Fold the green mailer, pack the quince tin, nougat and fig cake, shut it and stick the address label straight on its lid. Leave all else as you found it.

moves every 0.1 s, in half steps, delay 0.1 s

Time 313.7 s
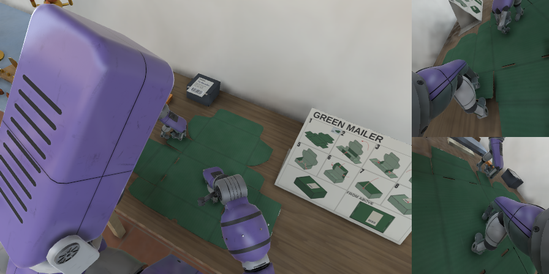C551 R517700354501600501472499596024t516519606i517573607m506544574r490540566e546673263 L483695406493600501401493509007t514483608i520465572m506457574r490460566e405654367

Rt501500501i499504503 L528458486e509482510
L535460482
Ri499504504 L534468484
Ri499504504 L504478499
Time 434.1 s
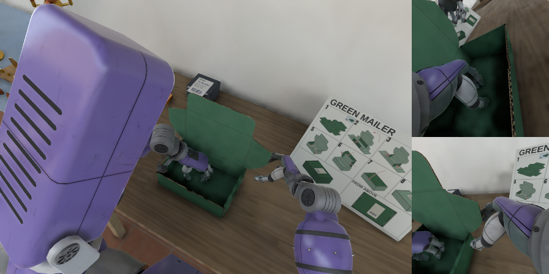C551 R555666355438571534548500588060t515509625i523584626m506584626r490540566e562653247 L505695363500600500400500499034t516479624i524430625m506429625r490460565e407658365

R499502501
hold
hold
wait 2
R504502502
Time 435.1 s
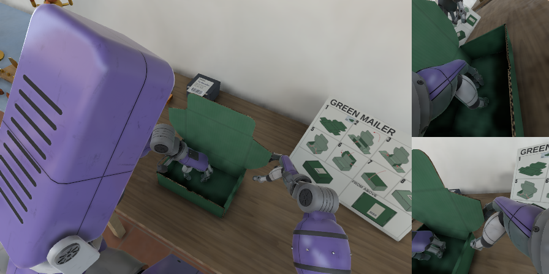C551 R555666355438571534548500588060t515509625i523584626m506584626r490540566e562653246 L505695363500600500400500499034t516479624i524430625m506429625r490460565e407658365

R482504462500502500500 L497524500
R472506453
R463504455500502497500
R442498471499508484500
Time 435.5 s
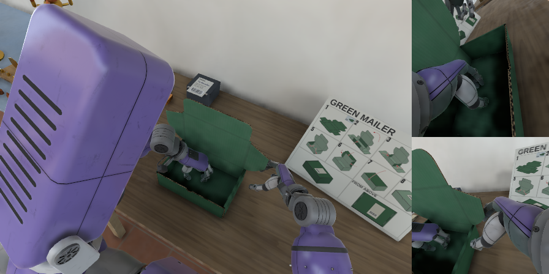C551 R549666346440572535550499587062t515509625i523588625m506585626r490540566e561650234 L505695363500600500400500499034t516479624i524430625m506429625r490460565e407658365

R424490493503514468500i501496500
R424490514506518452500i502495500
R433494533508520442500i502494500
R443496551511518440500
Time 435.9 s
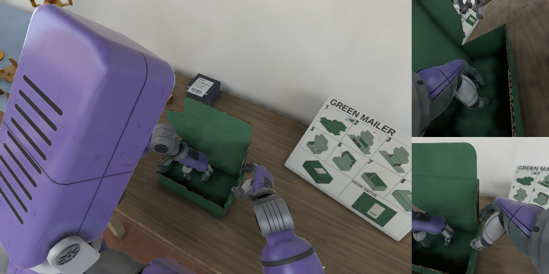C551 R535665347473586544557478579060t515509625i523585625m506585626r490540566e559656240 L505695363500600500400500499034t515479624i524431625m506430625r490460565e407658365

R454498563510512445500
R471504566507508456500i502499500
R488508564503504470500i502501500
R500512554502502485500i502503500
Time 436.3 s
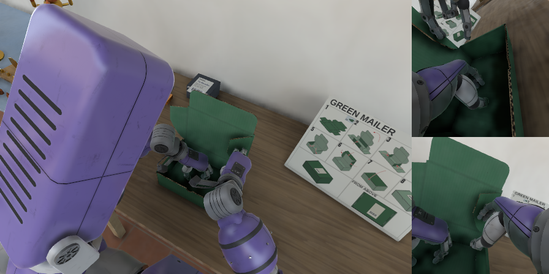C551 R530666361505587549552456573058t515509625i524580625m506584626r490540566e551668260 L505695363500600500400500499034t515479624i524430625m506429625r490460565e407658365

R505512541
R504508526i499503500
R502504509500498500500
R495500486493492501500i499503500
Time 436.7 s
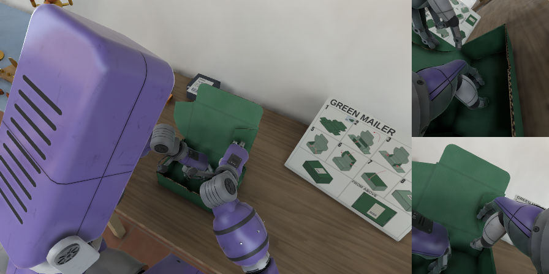C551 R531667366507586550551454572058t515509625i524582625m506583625r490540566e549669264 L505695363500600500400500499034t515479624i524430625m506429625r490460565e407658365

R488496465483482502500m501502500
R478492442473470503500e544454471
R473490425466460501500e553436463
R482488420460450498500e555428459
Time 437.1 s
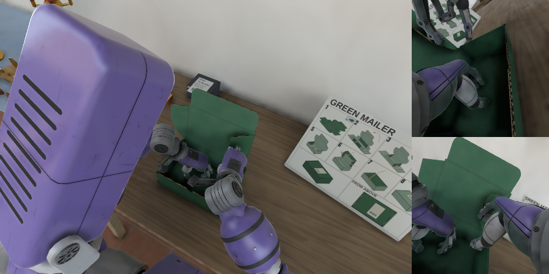C551 R526666353498594535535468588060t515509625i524584625m507585625r490540566e557660258 L505695363500600500400500499034t516479624i524430625m506429625r490460565e407658365

R490488423459446496500e547426463
R495490435468452497500
R496492450476464497500
R497496470486480499500m500499500
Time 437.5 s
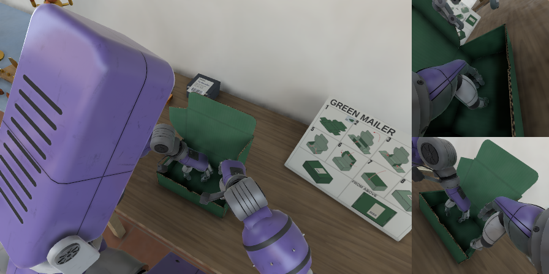C551 R523664338494599510502490599060t515509625i524585625m507585625r490540566e565647251 L505695363500600500400500499034t516479624i524430625m506429625r490460565e407658365

R502500490493494501500
hold
hold
hold
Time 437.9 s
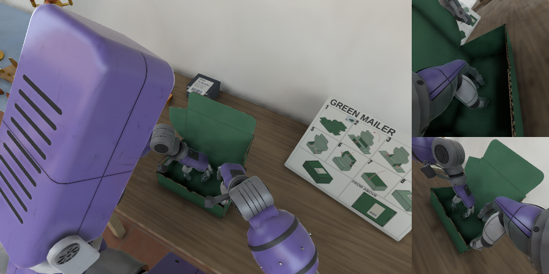C551 R523664336493600507499493600060t515509625i524585625m507584625r490540566e565646250 L505695363500600500400500499034t516479624i524430625m506429625r490460565e407658365

hold
Rt500501500i500497500m500498500 L494506500500498500500r500500499
Rt500507500i500492500m500492500 L490484498500496500500t500501501i500496501m500497501r501500500
Rt500511500i500488500m500488500 L487446498500494500500t500508500i500491500m500492500r500500501
R496500504500496500500t500511500i500495500m500495500 L484414501499492499500t500512500i500488500m500488500r500500502
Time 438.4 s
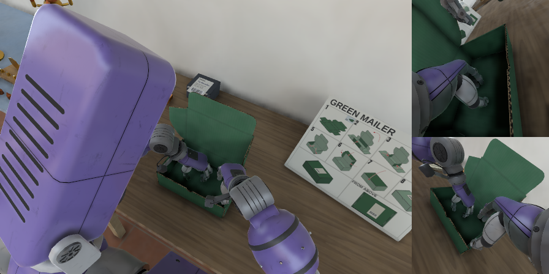C551 R524664337493600507499493600052t515513625i524580625m507580626r490540566e565646251 L503692363500600500400500497036t515479624i524427626m506427626r490460564e406656366

R487512525499482496500t500503500i500495500m500495500 L477404502496488498500t500511500
R476526551496466493500i499500500m500499500 L466414507493482498500
R466538573495452491500t501505499i500496500m499495499r500500499 L441436515485470495500m500498500
R460548581494444490500t500502500i500498500m500499500r500500501 L416454524475458490500e408480493
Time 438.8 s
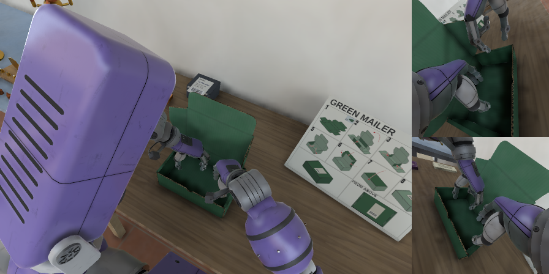C551 R520667344496600504481496598040t515519625i523574625m507573626r490540566e562651263 L497673364502600497401501485059t515490624i524416625m506416625r490460566e400650369

R463572560495458491500t501507499i500497500m500496499r500500499 L398468530468450488500
R473588532499480496500t500499500i500501500m500501500r500500501 L393476534467448487500
R482588513t500499500i500501500 L404484543467448484500
R487574504i500501500 L422492554469448480500
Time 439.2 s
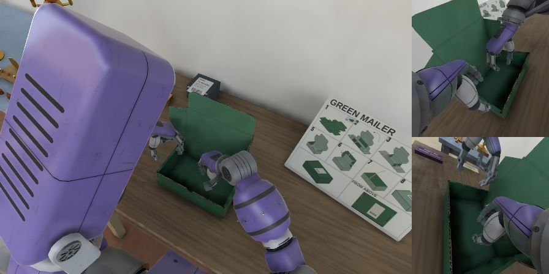C551 R513684355500600499456500590033t515523624i524572625m506571625r490540566e556658271 L476666370517596477414503449060t515491624i524416625m506416625r490460566e373645362

R494556500 L436500570469446474500
R500536500500500500500 L454504581473450473500
R500528500 L478506587477458475500
R500526500 L499506589480468475500
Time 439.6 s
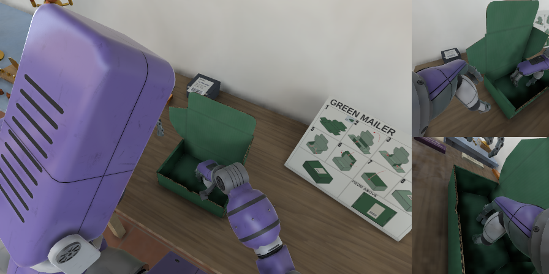C551 R512694356500600500456500590036t515522624i524573625m506572625r490540566e554662269 L464665386545583468441502419060t515491624i524416625m506416625r490460566e360642354

R501520499 L526506584484482479500
L548506572490492485500e561536529
L558504532495498491500
L556502490497500494500
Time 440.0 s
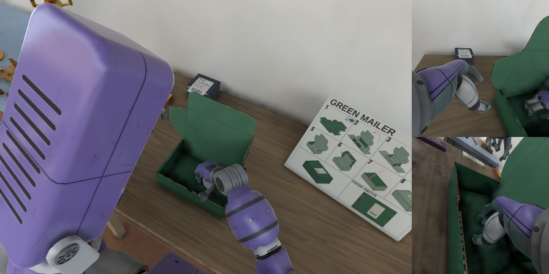C551 R512695356500600500456500590037t515520624i524572625m506572625r490540566e554661269 L472665402560572466451499413060t515491624i524416625m506416625r490460566e370648358

Rt499502500 L543502473500500497500
L529502472
Rt500502500 L515502484
Rt500506500i500498500m500498500r500500499
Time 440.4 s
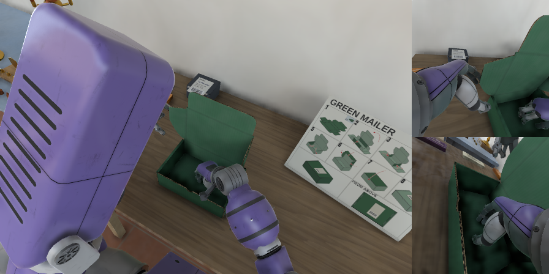C551 R512695356500600500456500590037t515520624i524572625m506572625r490540566e554661269 L479665397562571466451500413060t515491624i524416625m506416625r490460566e373651359

Rt500510499i500496500m500496499r500500497
Rt501512498i500495499m500495499
Rt500510498r500500497 L499502499
R500522497t500508499i500496500m500499500r500500497 L491504481
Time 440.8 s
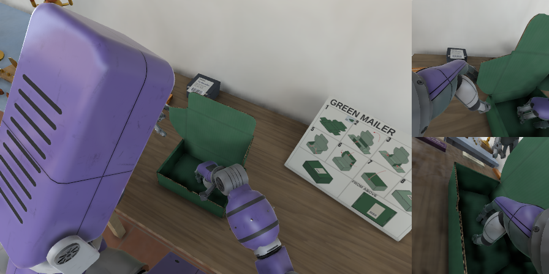C551 R512695356500600500456500590033t515522624i524571625m506568624r490540564e554661269 L480665397562571466451500413060t515491624i524416625m506416625r490460566e373651358

R500522500t500505500i500500501m500502501 L482504462
Rt500503500i500502501r500500497 L477504451
Rt500502500m500503500r500501498 L483504442501500501500
Rt500502500m500502500r500501500 L508498437515492508500
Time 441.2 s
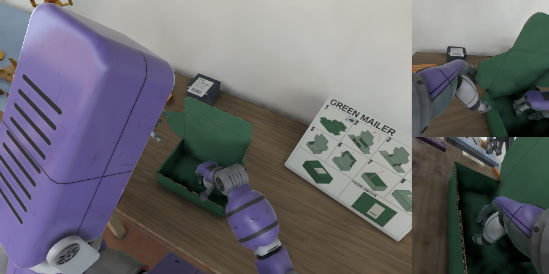C551 R512695356500600500456500590031t515522624i524567625m506569625r490540560e554661269 L475666388562571466452500412061t515491624i524414625m506415625r490460566e365649354

Rt500501500r500500502 L535490434530486516500
Ri500504501 L557488444547480523500i500505500
Rm500501501r500500502 L569490460555478526500i501505500
R500522497i500505501r500500502 L576494477558482526500i502505500
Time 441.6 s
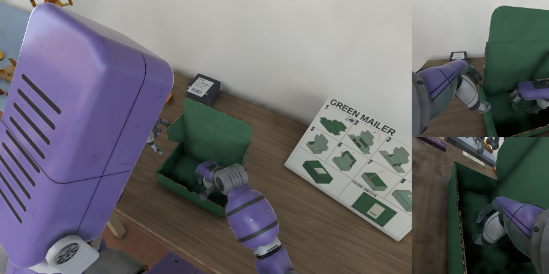C551 R512695356500600500456500590032t515522624i523567625m506570624r490541562e554661269 L482665377554584495462519409061t515491624i522414625m506416625r490460566e380659357

Rt500501501 L578500495554486524500
Rr500500502 L573506513540492518500e603516516
L560510525525496513500
L542512529514498506500i502497501
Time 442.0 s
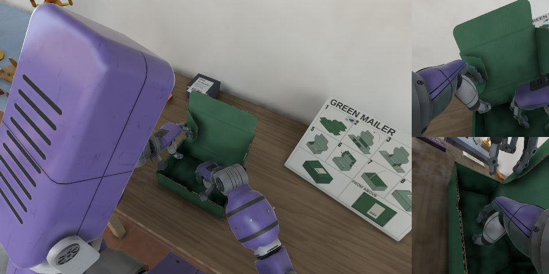C551 R512695356500600500456500590032t515522624i523569625m506571625r490541564e554662269 L497665378540587529466543417058t515491624i524420625m506416625r490460566e402664360

L528510526
L517506517i500497500
L507504505499502501500
L491500484495510507500m500498500
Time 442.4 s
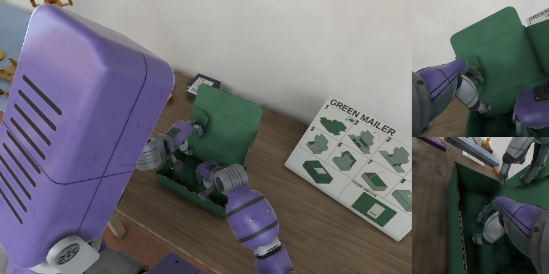C551 R512695356500600500456500590032t515522624i523569625m506571625r490541565e554662269 L502667382539586532466546418058t515491625i524419626m506417625r490460566e405665360

L476496467491520514500i499496500
L460492450485530522500i499499500e462466520
L449490433478542530500
L441490437480550534500
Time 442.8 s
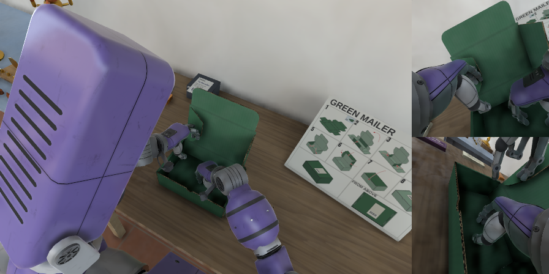C551 R512695356500600500456500590032t515522624i523569625m506571625r490541565e554662269 L495665372532593519447534423060t515491625i523415625m506415625r490460566e397659363

L439490447482554534500
L447490462484546530500
L462492475489534523500m500501500
L481496488495520512500
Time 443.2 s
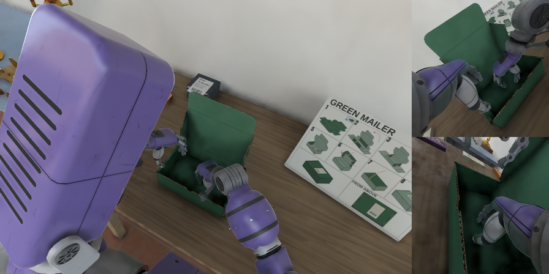C551 R512695356500600500456500590033t515522624i523569625m506571625r490541565e554662269 L482664361513599500418511444061t515491625i523415625m506415625r490460566e389649367

hold
hold
hold
hold
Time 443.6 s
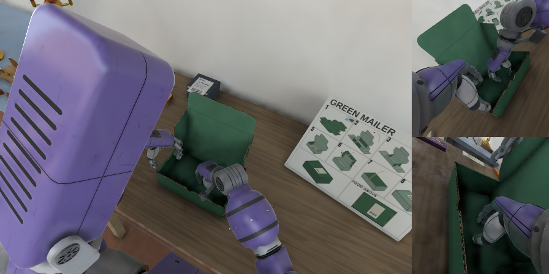C551 R512695356500600500456500590033t515522624i523569625m506571625r490541565e554662269 L480663360510599498415508449060t515491624i523415625m506416625r490460566e388649367

hold
R500516500
R500510500
R500506500
R500500500
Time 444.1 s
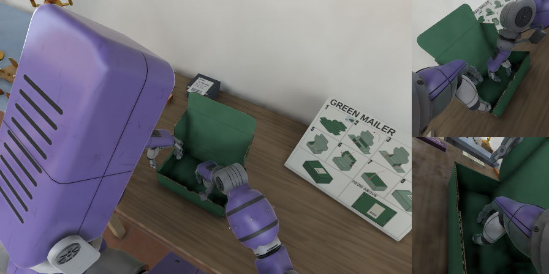C551 R512695356500600499456501590033t515522624i523570625m506571625r490541565e554662269 L481663360510599498415508449060t515491624i523415625m506416625r490460566e388649367

R500488500
R500472500m500501500
R501448499t500499500m500501500r500499502
R501428499
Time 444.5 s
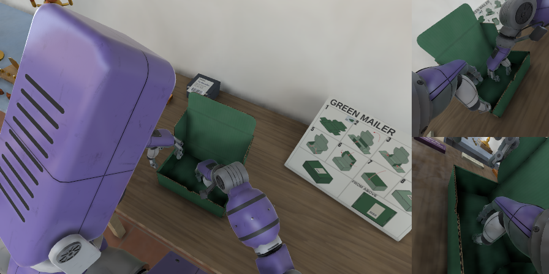C551 R512691356500600500456500590034t515523625i523572625m506572625r490541565e555660271 L481663360510599498415508449060t515491624i523415625m506416625r490460566e389649367

R503416497
R505416493500500497500
R517422474502500493500
R531432454504498486500
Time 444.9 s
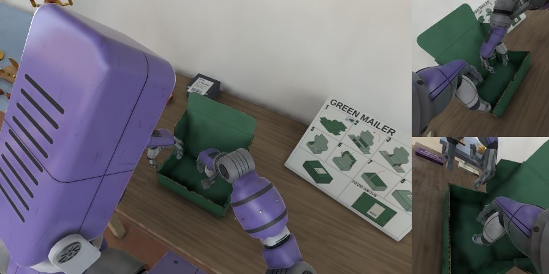C551 R513673355502600501456500590035t515522625i523572625m506572625r490540566e559652273 L481663360510599498415508449060t515491624i523415625m506416625r490460566e388649367

R551446431505498479500
R563456414506498473500e542446415
R569462409504498472500
R576462411506498471500
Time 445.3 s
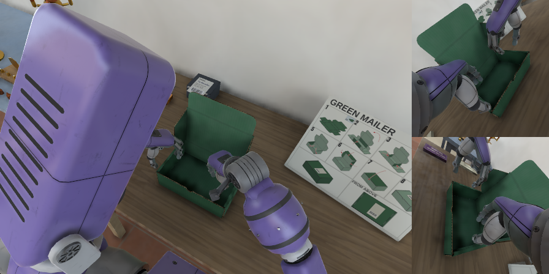C551 R525661339518598505455504589035t515522625i523572625m506572625r490540566e567641257 L481663360510599498415508449060t515491624i523415625m506416625r490460566e388649367

R589464426506498471500
R598466445506498471500
R585478469506498471500
R565492495506498471500
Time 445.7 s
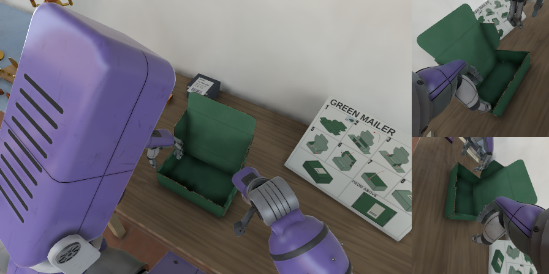C551 R545653324540591511456509589035t515522625i523572625m506572625r490540566e568627234 L481663360510599498415508449060t515491624i523415625m506416625r490460566e388649367

R548506527506498471500
R539516556507498472500
R548522581509498471500
R560524597507498469500
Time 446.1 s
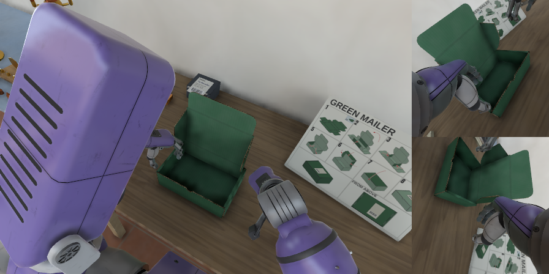C551 R557654332558580516456514589035t515522625i523572625m506572625r490540566e569634241 L481663360510600498415508448060t515491624i523415625m506416625r490460566e388649367

R565524603507498469500
R565522603509498471500
R566524604510498469500e486530571
R565524603509498468500
